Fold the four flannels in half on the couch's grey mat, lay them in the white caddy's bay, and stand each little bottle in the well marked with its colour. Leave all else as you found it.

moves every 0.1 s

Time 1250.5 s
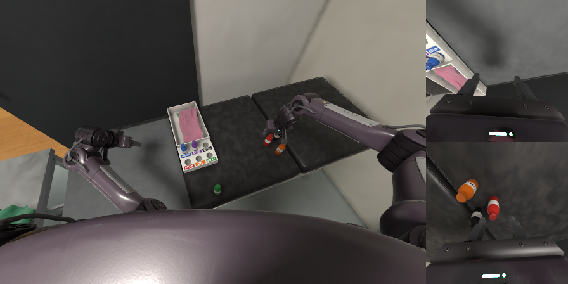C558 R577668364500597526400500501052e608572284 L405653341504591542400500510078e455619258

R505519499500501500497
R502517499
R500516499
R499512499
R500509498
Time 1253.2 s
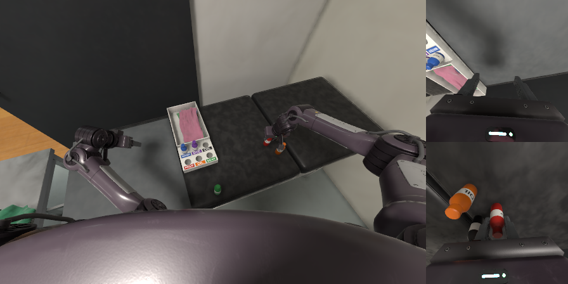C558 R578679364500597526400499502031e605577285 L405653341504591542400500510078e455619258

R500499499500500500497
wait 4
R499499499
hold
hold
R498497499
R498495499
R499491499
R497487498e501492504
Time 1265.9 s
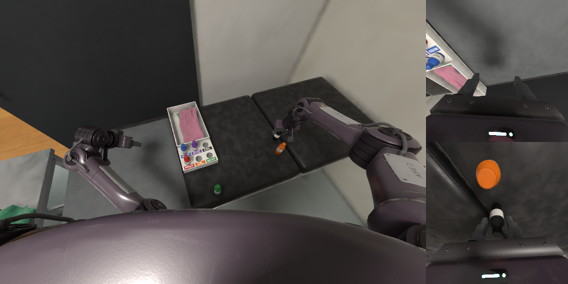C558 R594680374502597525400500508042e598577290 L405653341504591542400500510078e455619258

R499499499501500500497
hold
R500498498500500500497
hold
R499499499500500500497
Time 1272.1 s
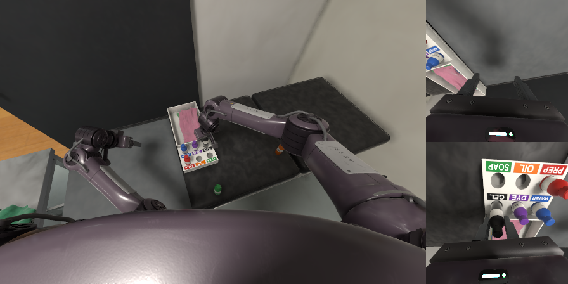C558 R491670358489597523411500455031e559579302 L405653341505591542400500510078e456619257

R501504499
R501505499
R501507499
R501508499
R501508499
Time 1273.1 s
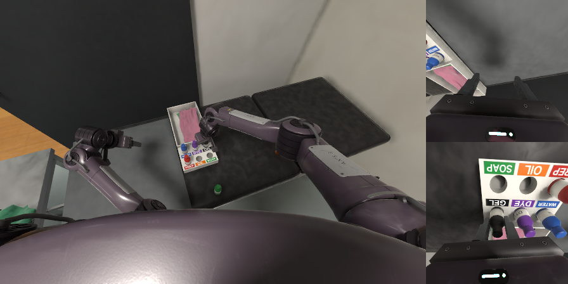C558 R491678358488597523411500455031e556583301 L405653341504591542400500510078e456619257

hold
hold
R501500499500500500512
hold
hold
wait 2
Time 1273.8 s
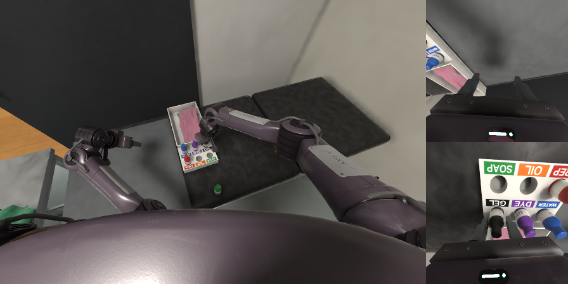C558 R491678358489597523411500455043e556583301 L405653341505591542400500510078e456619257

hold
hold
hold
hold
R501497499
R501494499
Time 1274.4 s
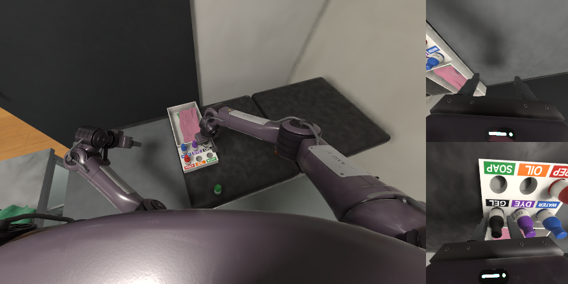C558 R491678358488597523411500455043e556583301 L405653341505591542400500510078e456619257

R501490499
R501487499
R502483499
R503480498e505490505
R504478498
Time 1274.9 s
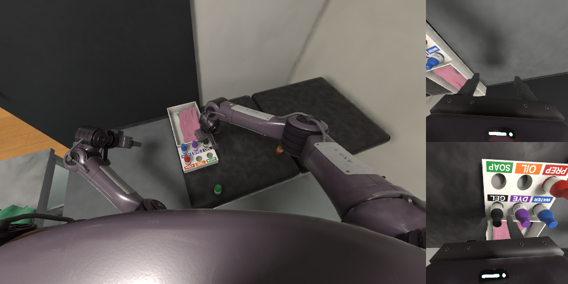C558 R491671358489597523411500455043e559580303 L405653341505591542400500510078e456619257

R508478498500501500503
R514479498500503500500
R520481498500504500500
R529485497500505500500
R537489497500506500500
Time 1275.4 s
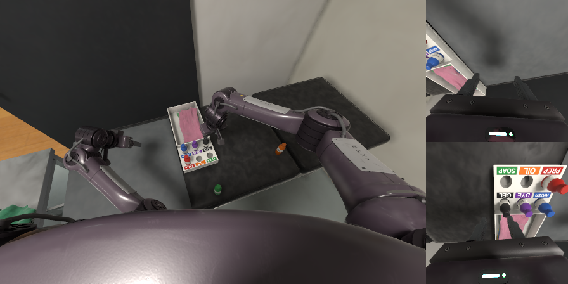C558 R498660357490597524409500459046e570576303 L405653341505591542401500510078e456619258

R543494496500506500500
R547497495500507501500e537496490
R551499495499508500500
R552499496500508500503
R552500495500508500500
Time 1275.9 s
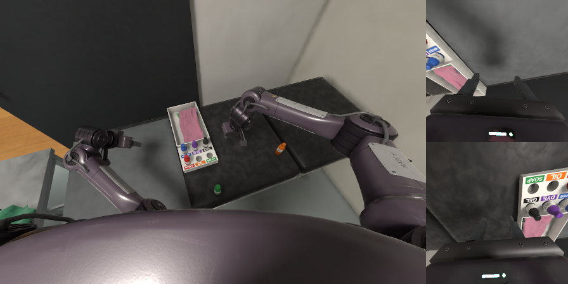C558 R526658355493597525404500474046e591575296 L405653341504591542401500510078e455619257

R552500495500508500504
R552500496500508500500
R552501495500507500500e528492481
R551500495500507500500
R551500496500508500500
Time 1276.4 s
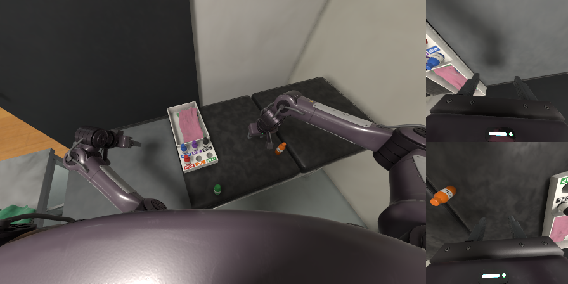C558 R553658353496596526401500487050e608571284 L405653341504591542401500510078e455619258

R551502495500508500500
R549502496500508500500
R545504495500507500500
R541507496500506499500
R534510497500505500500e506497492
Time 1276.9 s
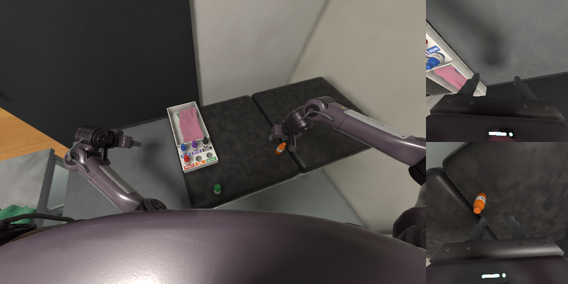C558 R582660351501597526400500502050e618569273 L405653341504591542401500510078e455619258

R527514497500504500500e503499495
R520517497500504499500e500503498
R513519498500503500500
R507519499
R504519498
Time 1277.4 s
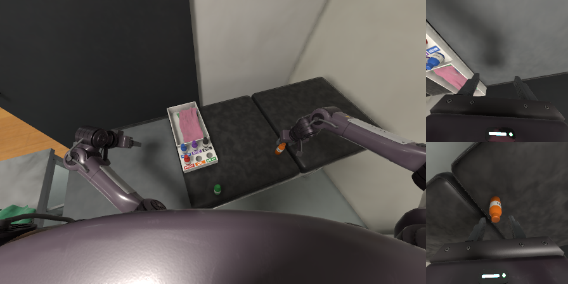C558 R592670351502597526400500508050e618570271 L405653341504591542400500510078e455619258

R501517499
R500515499
R499511499
R500508499
R500505499
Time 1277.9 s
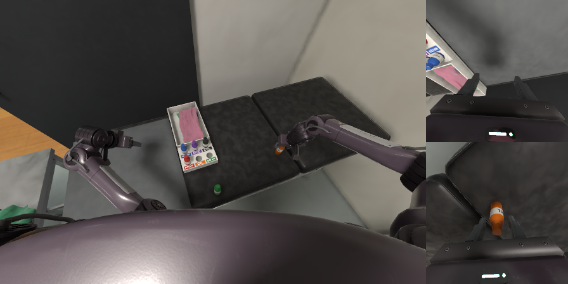C558 R593679351502597526400500508050e616574272 L405653341504591542400500510078e455619258

R499502499
R499500499
hold
R499499499500501499497
hold
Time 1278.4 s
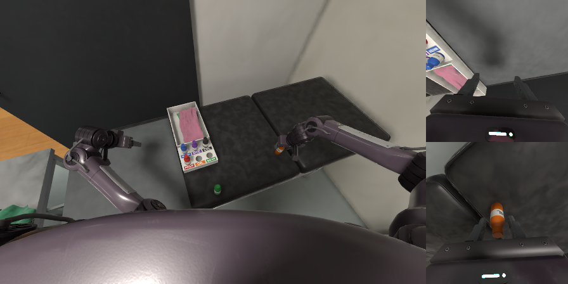C558 R593680350502597525400500509050e616574272 L405653341504591542400500510078e455619258

hold
hold
hold
R500499499501500500497
hold
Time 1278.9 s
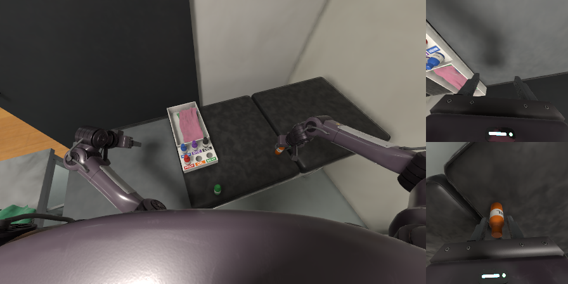C558 R593680351503597526400500509044e616574272 L405653341504591542400500510078e455619258

R500499499500500500497
hold
R499499499500500500497
R499499499
R499499499500500500497
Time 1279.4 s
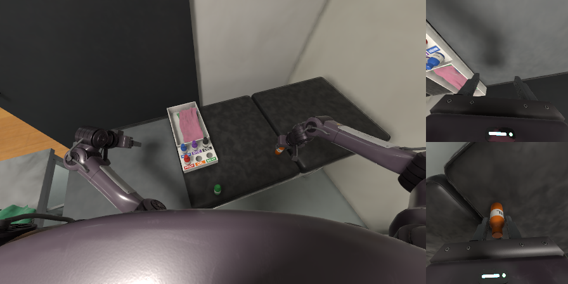C558 R593680350503597526400500509038e616574272 L405653341504591542400500510078e455619258

hold
R499499499500500500497
hold
R500499499500500500497
hold
R500499499500500500497
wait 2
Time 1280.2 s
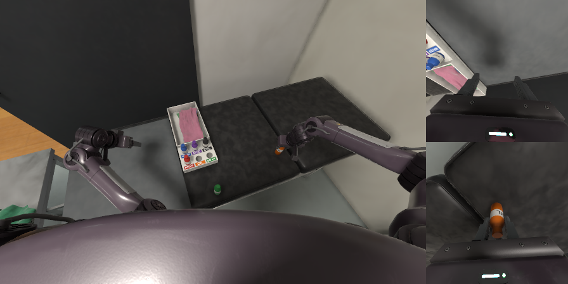C558 R593680350502597526400500509031e616574272 L405653341504591542400500510078e455619258

hold
R499499499
R498499499
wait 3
R499497499
R498494499
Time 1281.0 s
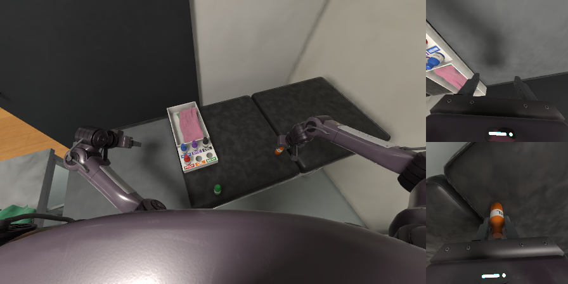C558 R592679350502597526400500509031e616574272 L405653341504591542400500510078e455619258

R498490499
R497488499500499500500
R494484499
R491481498500498500500
R486480497500497500500
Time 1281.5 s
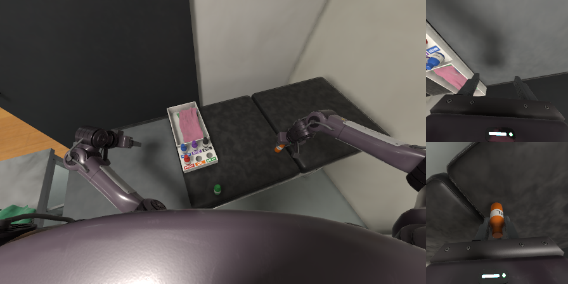C558 R589671350502597526400500507031e618572271 L405653341504591542400500510078e455619258

R480480497500497500500
R473482496500496500500e498496506
R468485495500495500500e496497509
R463489495500494500500e493500511
R458494494500494500500
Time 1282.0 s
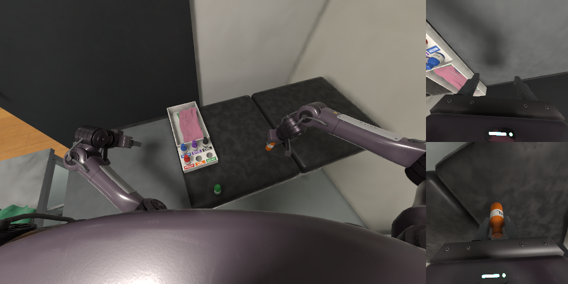C558 R574664348499597526400500498031e617570274 L405653341504591542401500510078e455619258

R455496494500494500500
R453498493500493500500
R453499493500493500500
R453499493500493500500
R452499493500492500500e477507520
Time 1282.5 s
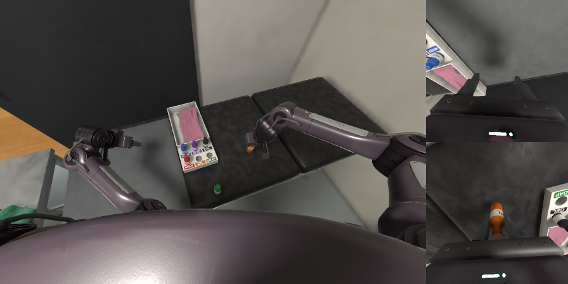C558 R549663345496597525401500486031e608575283 L405653341504591542400500510078e455619258

R453499493500492500500e475506520
R453498494501493500500e473507519
R453499493500493500500e471508518
R453499493500493500500e469508517
R453499493500493500500e467507516
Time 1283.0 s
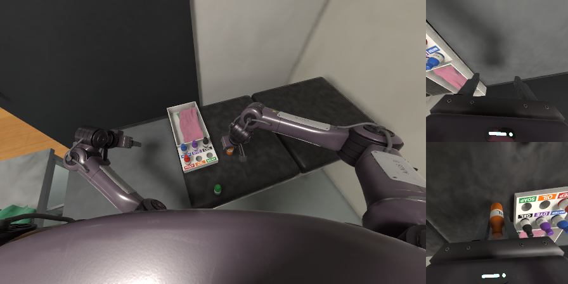C558 R520663341492597525405500470031e593579293 L405653341504591542400500510078e455619258

R453499493500493500500e466506515
R454499493500493501500e465505513
R455500493500493501500e465504511
R458501493501494500500e465503509
R462502494501494500500
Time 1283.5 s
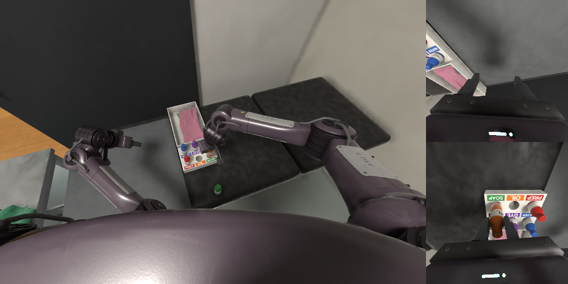C558 R495664338489597524409500458031e574581300 L405653341504591542400500510078e456619258

R467504495500495500500
R474506495500496500500
R481507496500497501500
R488506497500497501500
R493505498
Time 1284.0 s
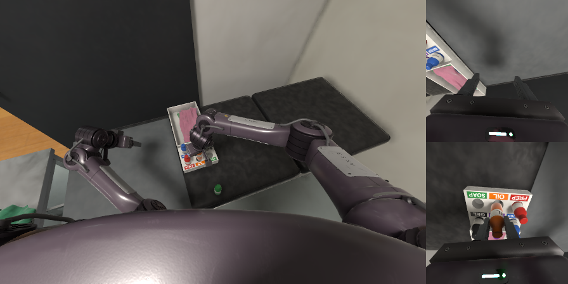C558 R483667337487597523412500452031e563583300 L405653341504591542400500510078e456619257

R496503498
R499502499
hold
hold
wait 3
R502499499
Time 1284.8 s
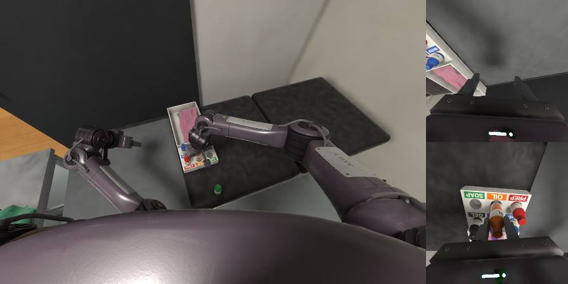C558 R482669337487597523412500452031e561584300 L405653341505591542400500510078e456619258

hold
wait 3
R501500499
R502501499
R502502499
R501503499
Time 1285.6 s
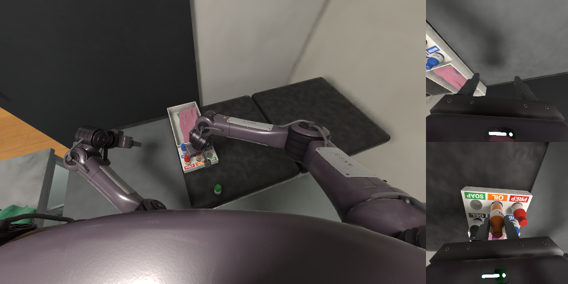C558 R482669337487597523412500452031e562584300 L405653341505591542400500510078e456619258

R501503499
R501504499
R501505499
R501507499
R501508499
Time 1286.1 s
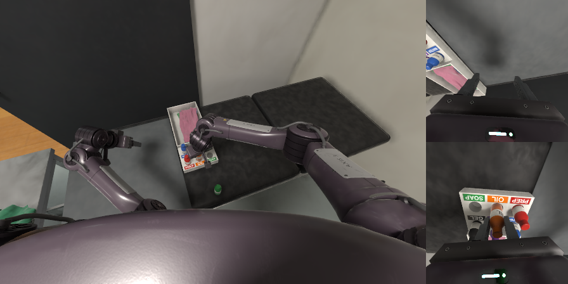C558 R482673337487597523412500452031e561585299 L405653341505591542400500510078e456619258

R501508499
R500508499
R500507499
R501505499
R501503499
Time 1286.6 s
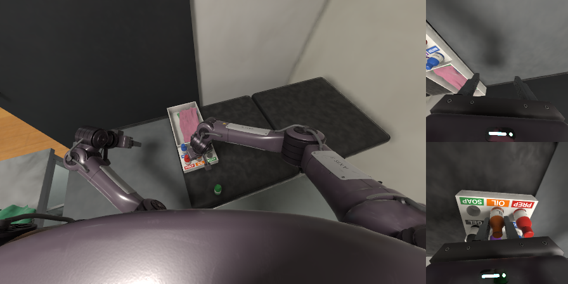C558 R482677337487597523412500452031e560587298 L405653341505591542400500510078e456619257

hold
R501500499
hold
hold
R501500499500500500512
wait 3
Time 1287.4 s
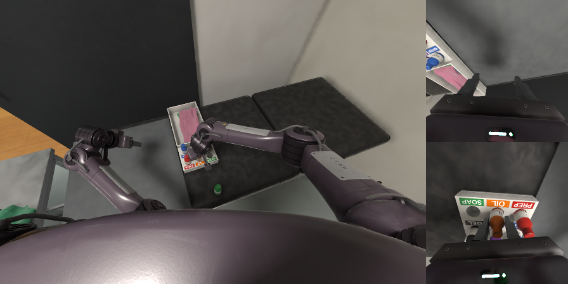C558 R482678337487597523412500452041e560587298 L405653341505591542400500510078e456619258

hold
hold
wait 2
R501497499
R501494499
R501490499e499494504
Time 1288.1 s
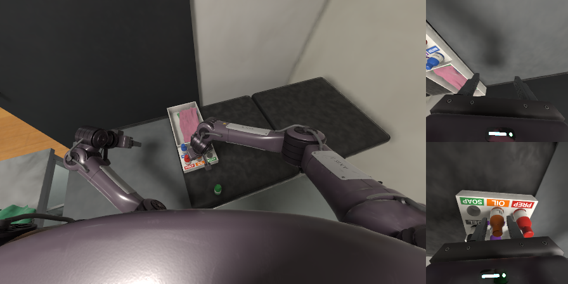C558 R483676336487597523412500452043e560587298 L405653341505591542400500510078e456619258

R501487499
R501482499
R501479498
R503478496
R505478492500500500503
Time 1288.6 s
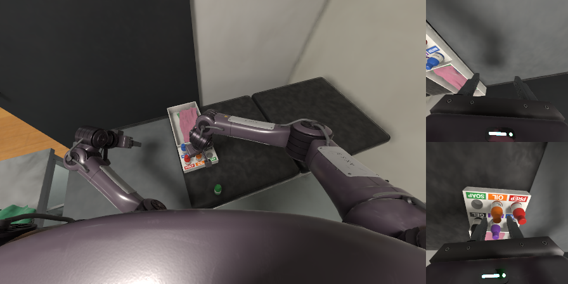C558 R483667336487597523412500452043e563584300 L405653341505591542401500510078e456619258

R508479486
R512481481500500499505
R516486473
R519491467500500500500e522500496
R522496462e524496497
